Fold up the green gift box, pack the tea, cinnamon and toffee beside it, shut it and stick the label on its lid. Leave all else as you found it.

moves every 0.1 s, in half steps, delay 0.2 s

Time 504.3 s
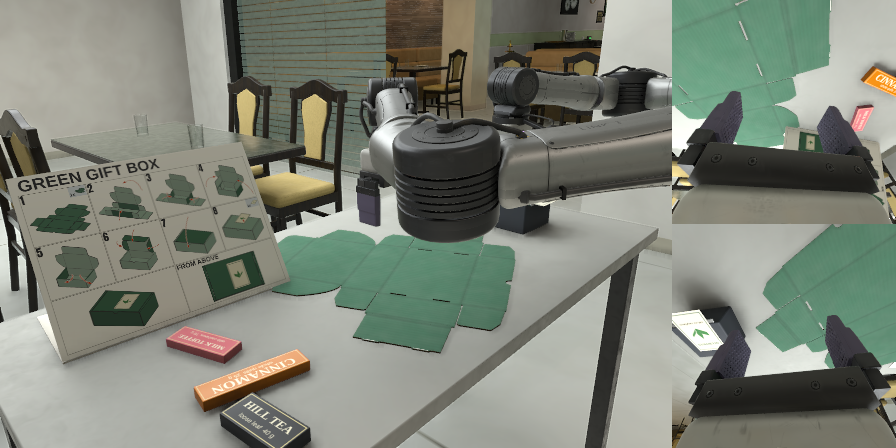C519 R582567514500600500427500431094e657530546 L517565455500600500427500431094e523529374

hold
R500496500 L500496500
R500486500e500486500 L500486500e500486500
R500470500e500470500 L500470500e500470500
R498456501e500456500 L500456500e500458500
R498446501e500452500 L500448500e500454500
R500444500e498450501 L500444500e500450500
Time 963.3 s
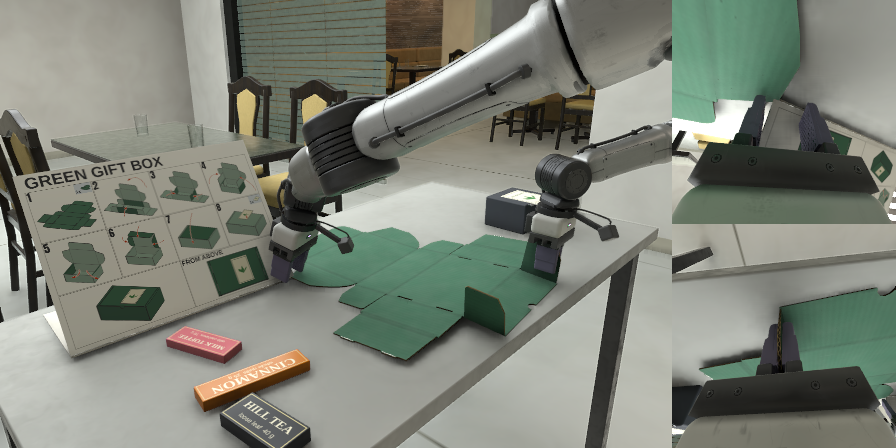C519 R594604481492600499435494424002e676537496 L469605488474596513454500411044e501528409

hold
hold
hold
hold
hold
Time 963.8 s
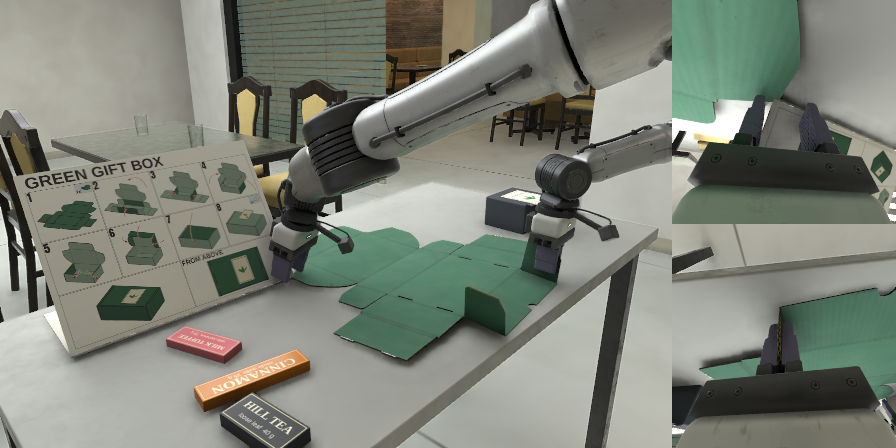C519 R594604481493600499435495424002e676537496 L469605488474596514454500411044e500528409

hold
hold
R536514502
hold
hold
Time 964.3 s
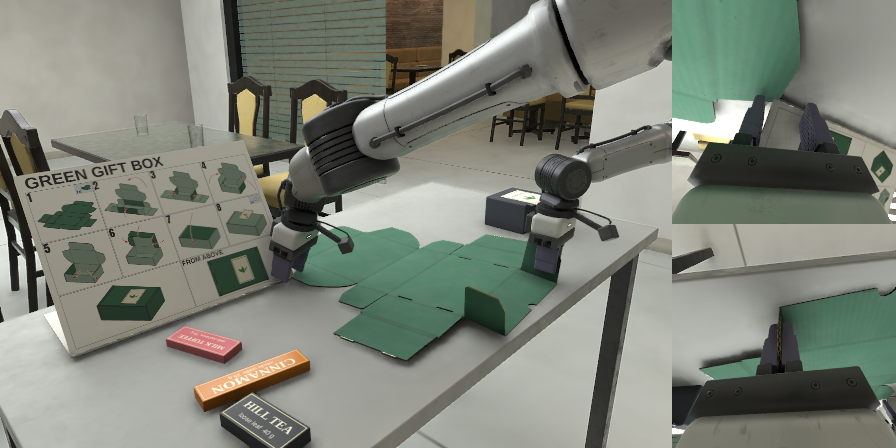C519 R594604481493600499435495424002e676537496 L469605488474596514454500411044e501528409

hold
hold
hold
hold
hold
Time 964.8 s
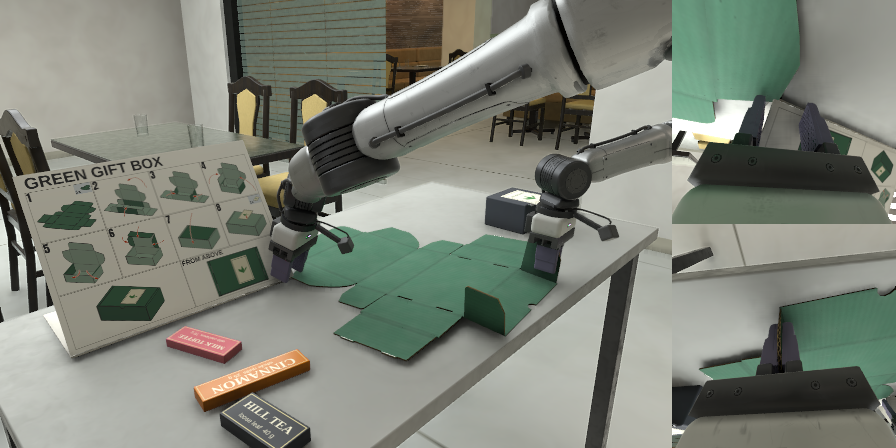C519 R594604481493600499435495424002e676537496 L469605488474596513454500411044e500528409

hold
hold
hold
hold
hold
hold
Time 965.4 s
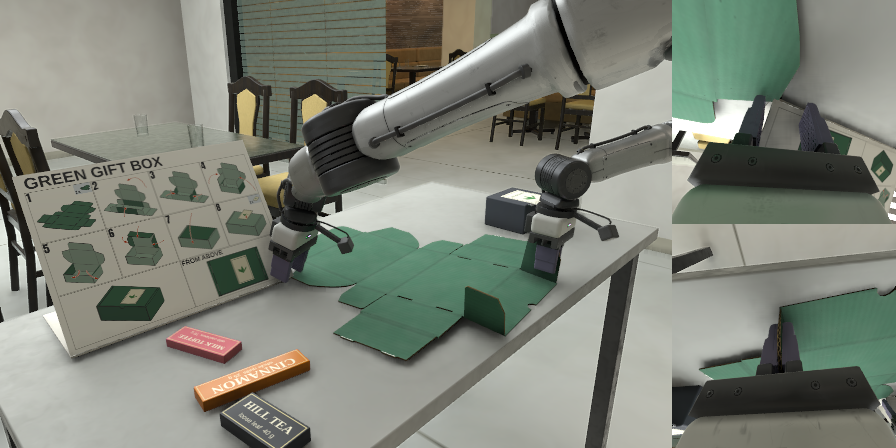C519 R594604481493600499435494424002e676537496 L469605488474596513454500411044e500528409

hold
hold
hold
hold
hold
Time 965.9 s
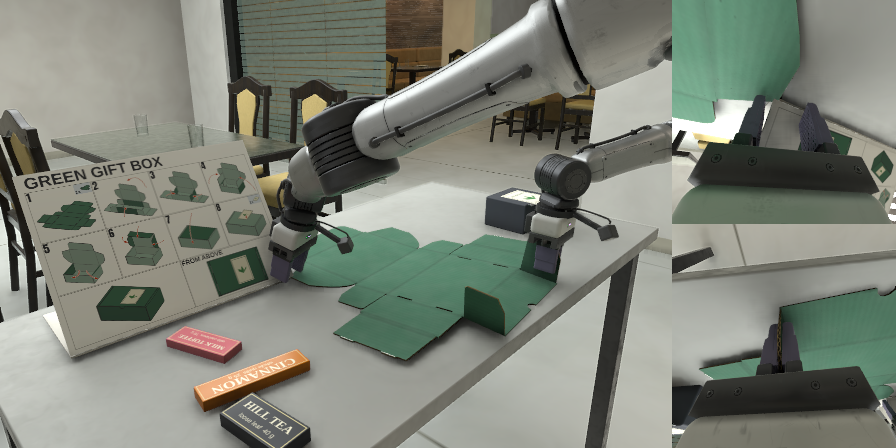C519 R594604482493600499435495424002e675537496 L468605488474596514454500411044e501528409

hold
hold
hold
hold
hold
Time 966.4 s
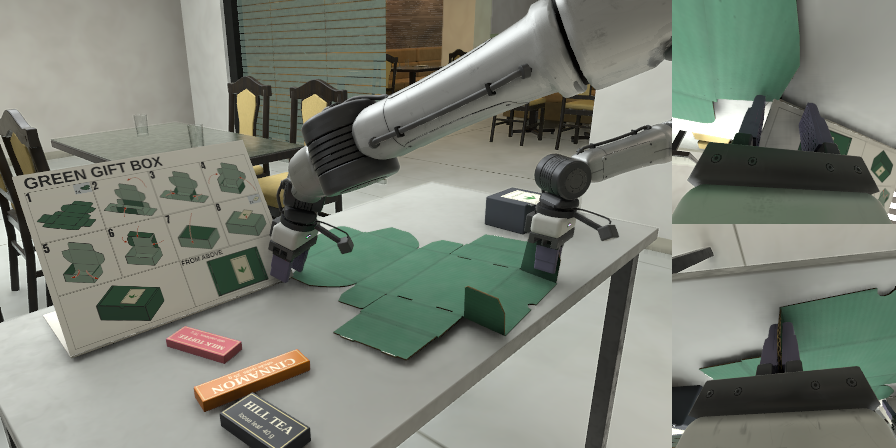C519 R594604482493600499435495424002e676537496 L468605488474596514454500411044e500528409

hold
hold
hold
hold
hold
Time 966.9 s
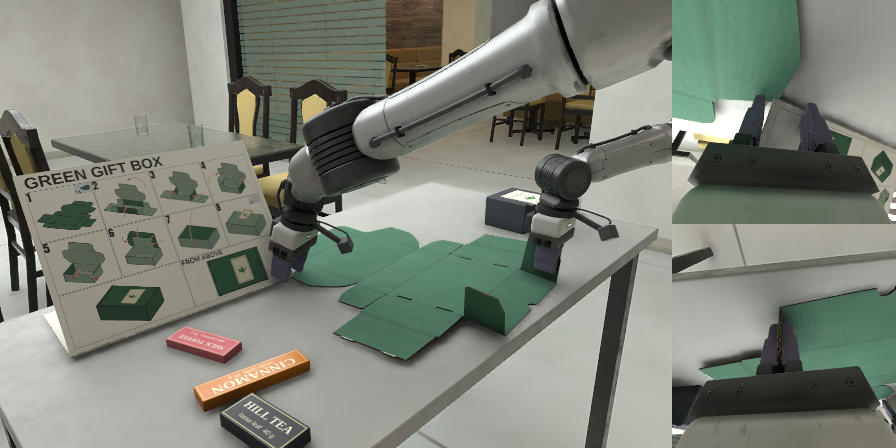C519 R594604481493600499435495424002e676537496 L469605488474596514454500411044e501528409

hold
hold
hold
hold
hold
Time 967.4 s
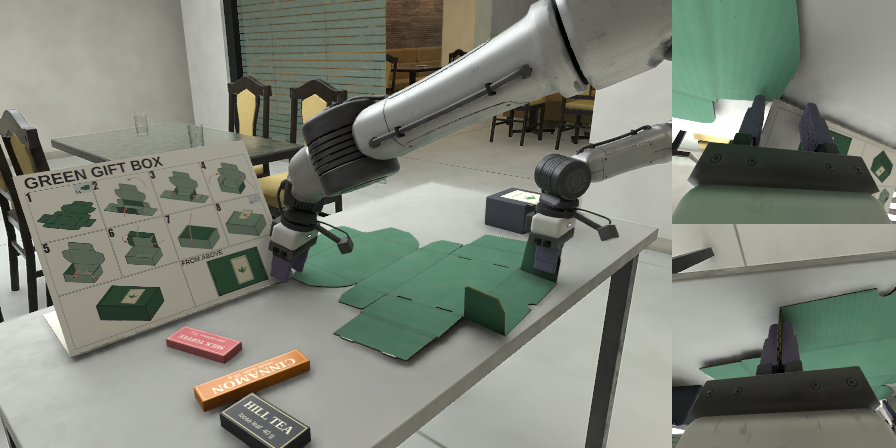C519 R594604481494600499435495424002e675537496 L468605488474595514454500411044e501528409

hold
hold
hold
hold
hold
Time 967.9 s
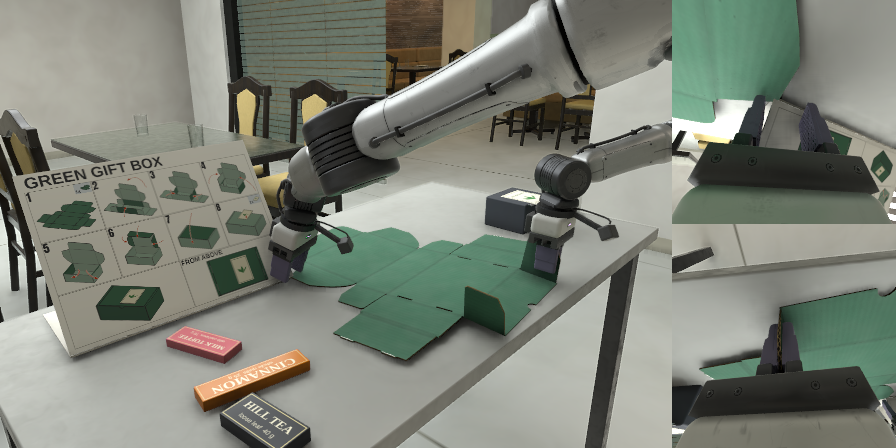C519 R594604482493600499435495424002e676537496 L468605488474596514454500411044e501528409

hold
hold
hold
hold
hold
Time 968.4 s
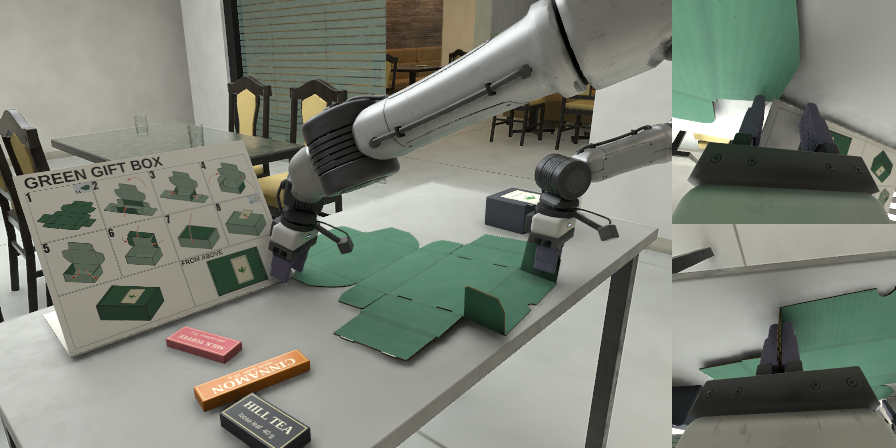C519 R594604482493600499435495424002e676537496 L468605488474595514454500411044e501528409

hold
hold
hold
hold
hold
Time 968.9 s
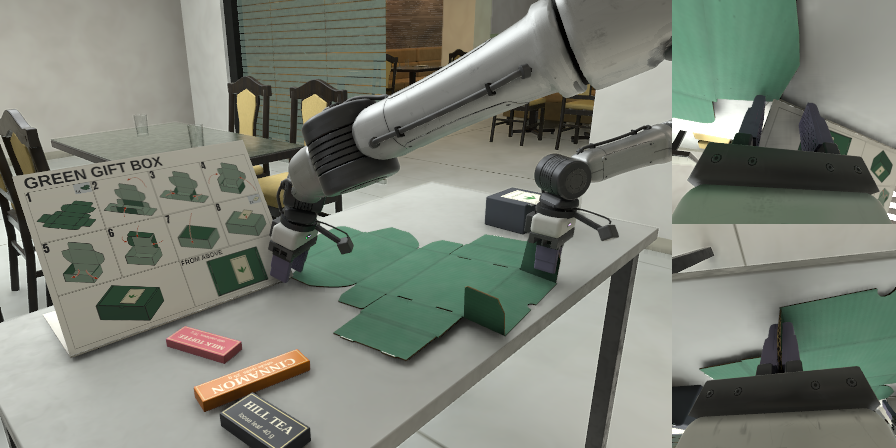C519 R594604482493600499435495424002e676537496 L468605488473595514454500411044e501528409

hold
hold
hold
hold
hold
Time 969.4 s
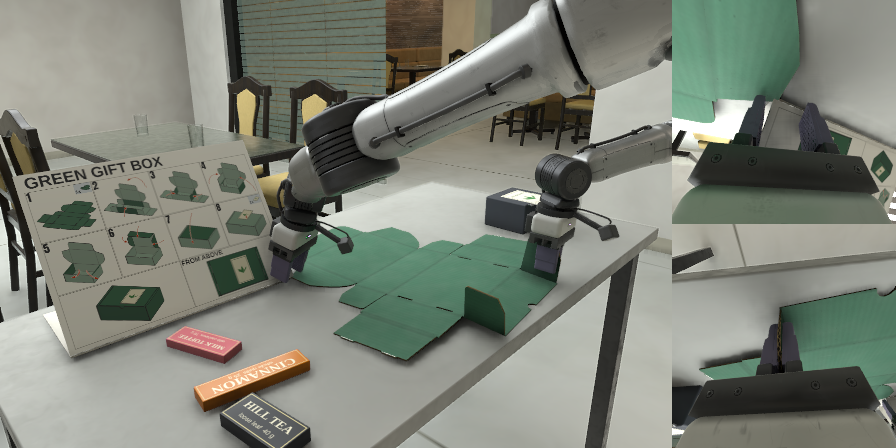C519 R594604481493600499435495424002e676537496 L468605488474595514454500411044e500528409

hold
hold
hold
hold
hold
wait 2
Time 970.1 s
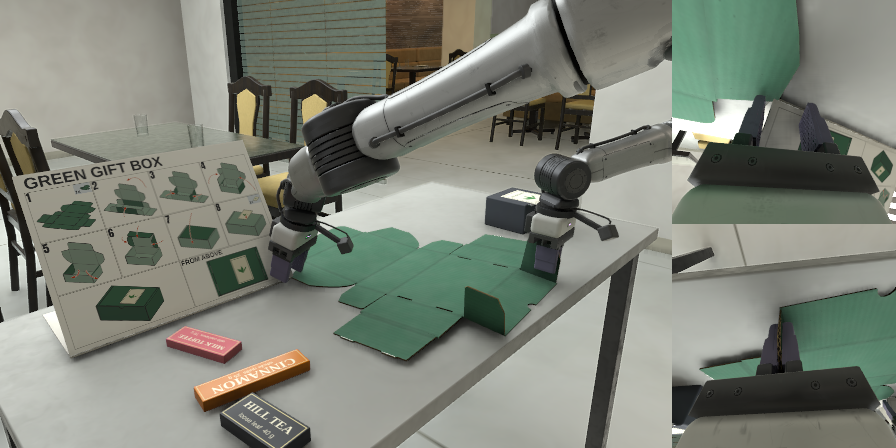C519 R594604481493600499435495424002e676537496 L468605488474595514454500411044e500528409

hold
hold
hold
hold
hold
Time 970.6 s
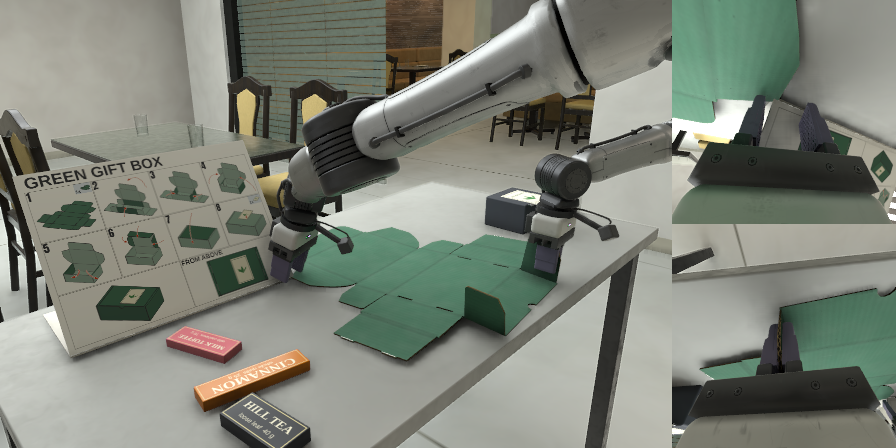C519 R594604481493600499435495424002e676537496 L468605488474595514454500411044e500528409

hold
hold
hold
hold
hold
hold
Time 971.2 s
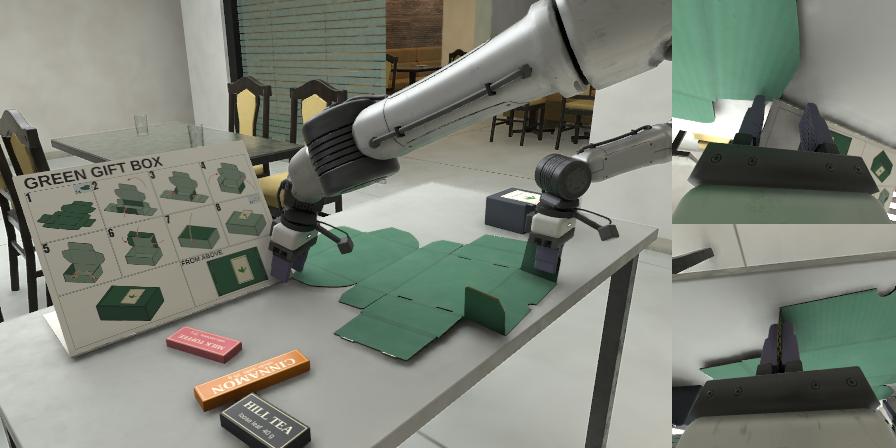C519 R594604481493600499435495424002e676537496 L468605488474595514454500411044e500528409

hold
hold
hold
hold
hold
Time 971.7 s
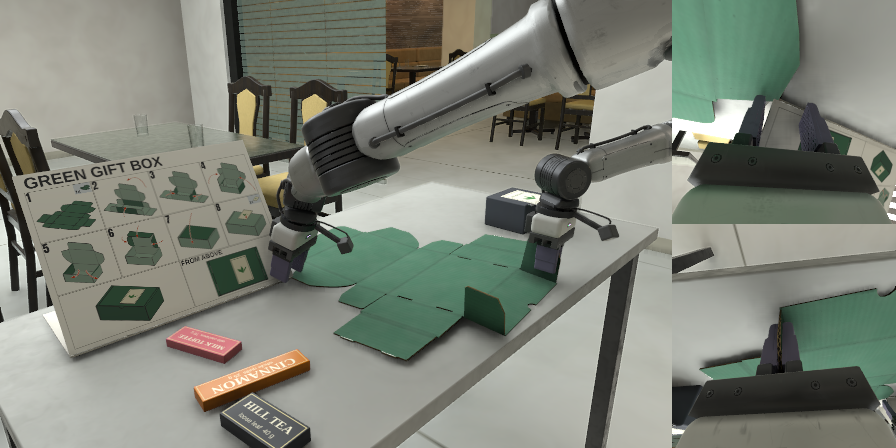C519 R594604482493600499436495424002e676537496 L468605488474595513454500411044e501528409

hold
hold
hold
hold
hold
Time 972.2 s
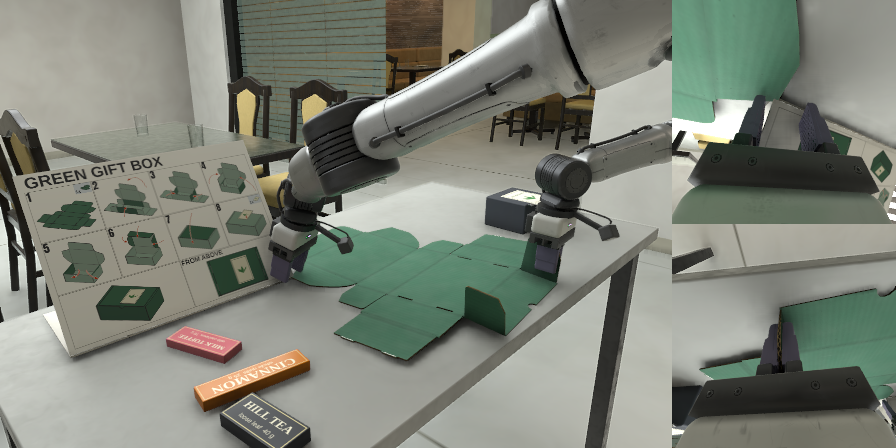C519 R594604481493600499435495424002e676537496 L468605488474595514454500411044e501528409

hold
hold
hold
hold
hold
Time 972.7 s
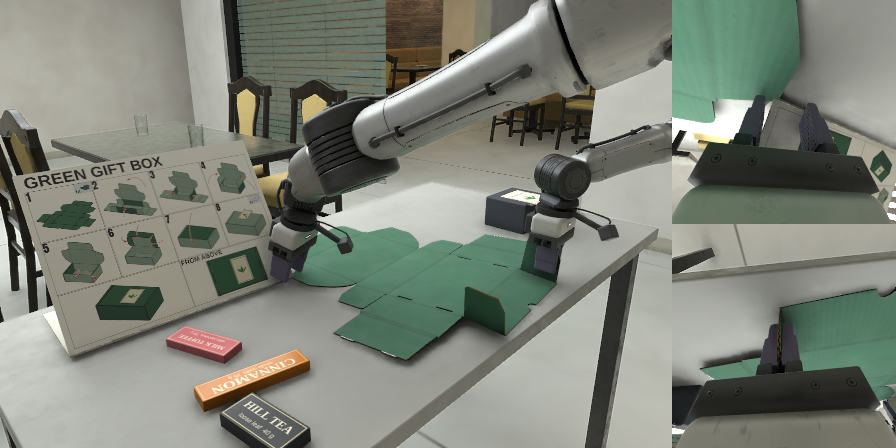C519 R594604481494600499435495424002e675537496 L468605488473595514454500411044e501528409

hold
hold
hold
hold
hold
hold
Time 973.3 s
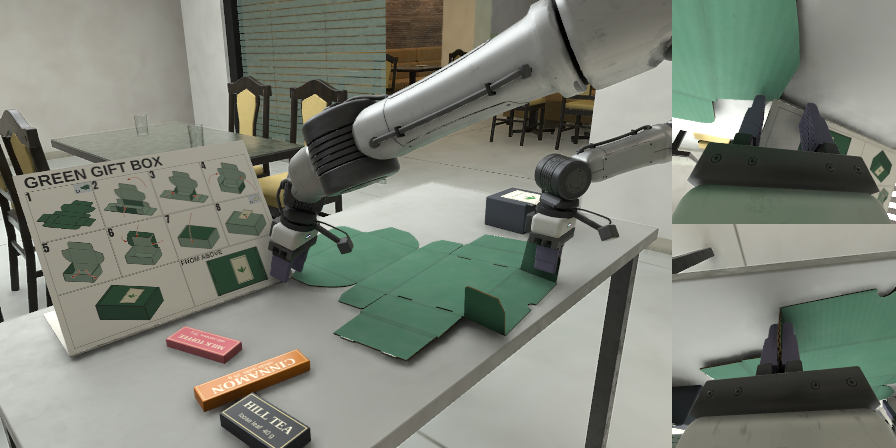C519 R594604482493600499435495424002e676537496 L468605488474595514454500411044e500528409

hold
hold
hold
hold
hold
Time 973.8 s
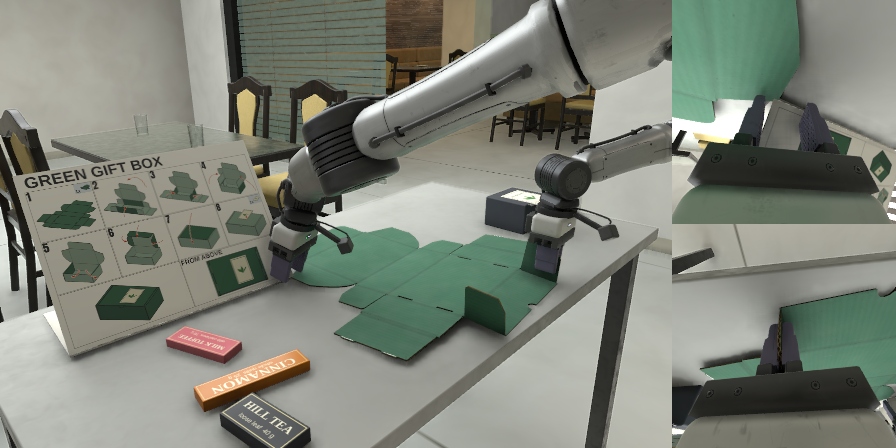C519 R594604481494600499435495424002e676537496 L468605488473595514454500411044e500528409

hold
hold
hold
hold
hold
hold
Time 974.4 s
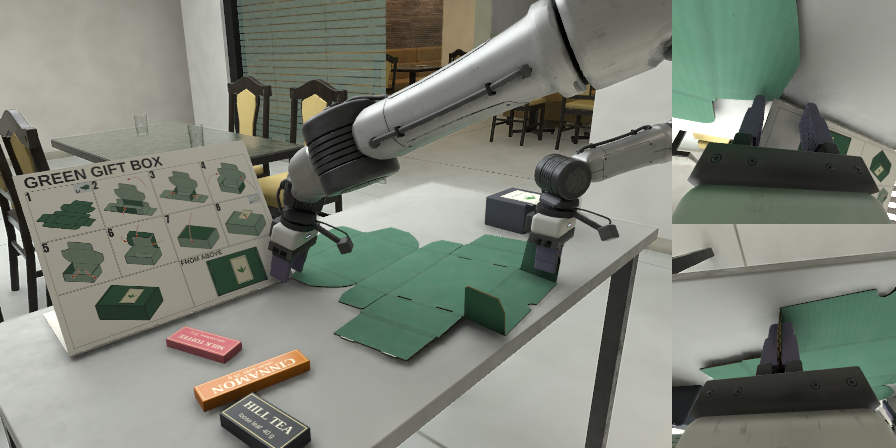C519 R594604481494600499435495424002e676537496 L468605488473595514454500411044e500528409

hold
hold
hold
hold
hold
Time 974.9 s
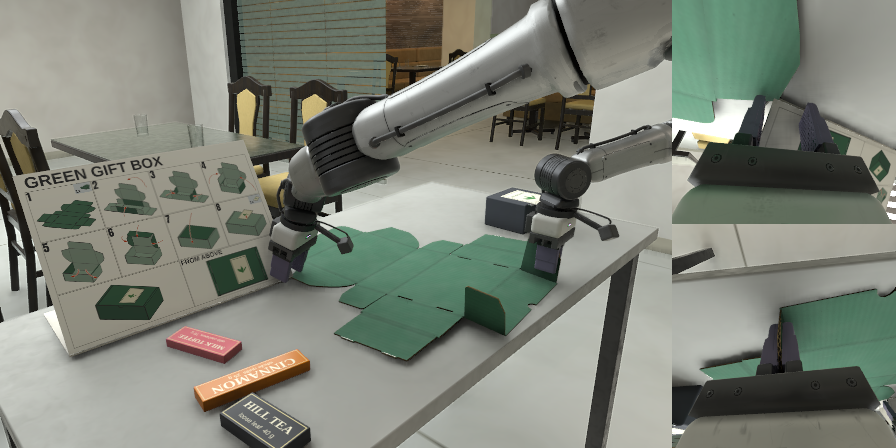C519 R594604481494600499435495424002e676537496 L468605488473595513454500411044e501528409

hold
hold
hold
R534514500502508487500
hold
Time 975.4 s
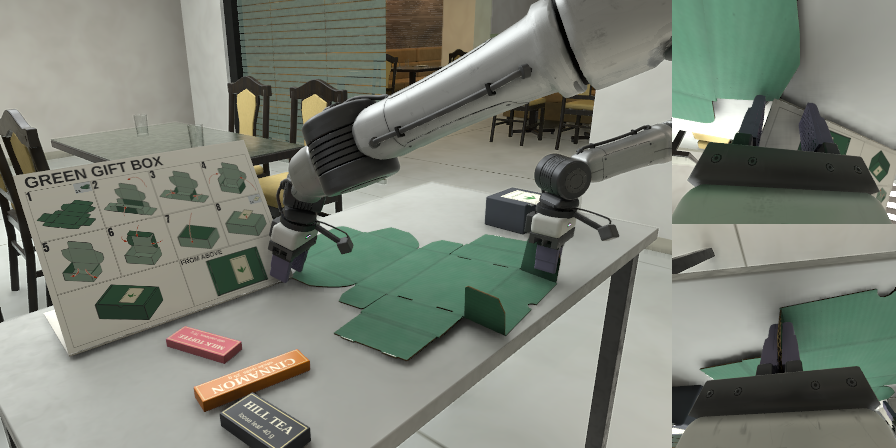C519 R594604481494600499435495424002e675537496 L468605488473595514454500411044e501528410

hold
hold
hold
hold
hold
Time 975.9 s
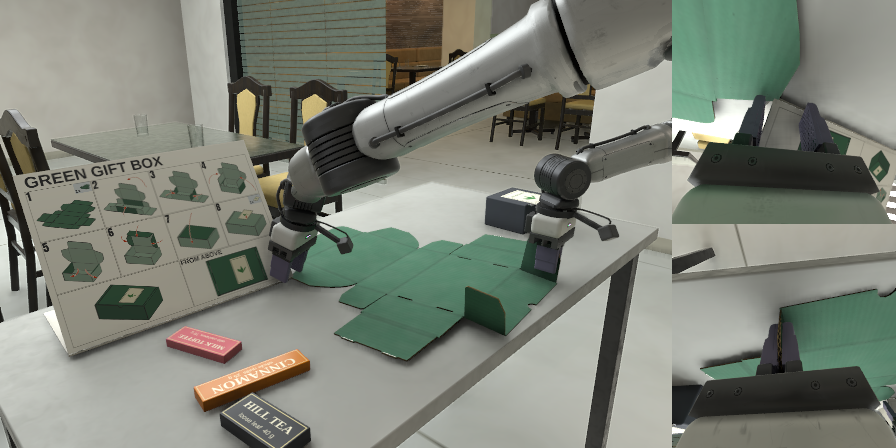C519 R594604481494600499435495424002e675537496 L468605488473595513454500411044e500528409

hold
hold
R536514502
hold
hold
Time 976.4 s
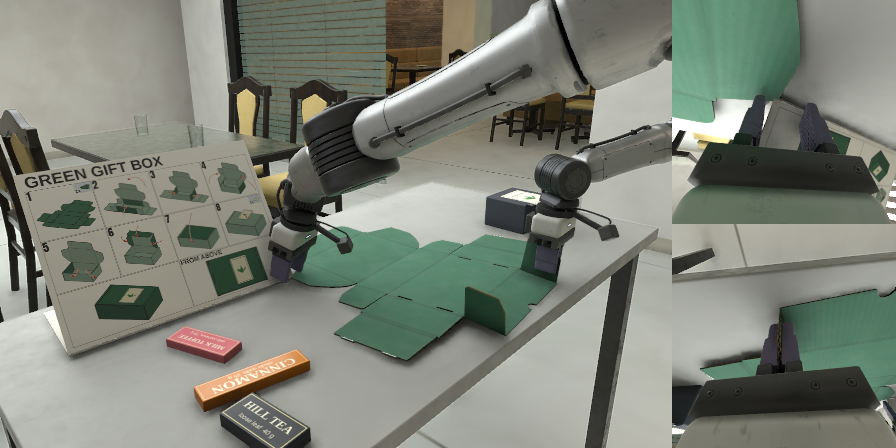C519 R594604481494600499435495424002e675537496 L468605488473595513454500411044e500528409

hold
hold
hold
hold
hold
hold
